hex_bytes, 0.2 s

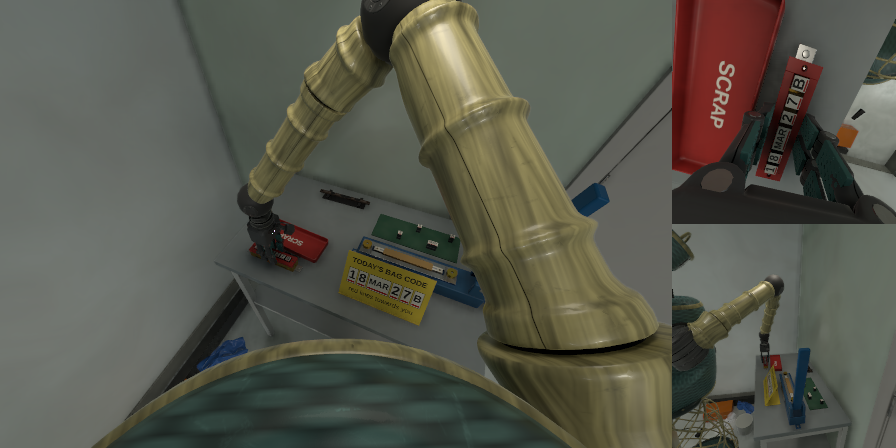R -199 687 474, 0 100 1, -40 1 -92, 35. Base. Head -2 49. Camera 730, 0 76 65, 100 0 0

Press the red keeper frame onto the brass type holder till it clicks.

80080080D7EA80780096C800800800800800
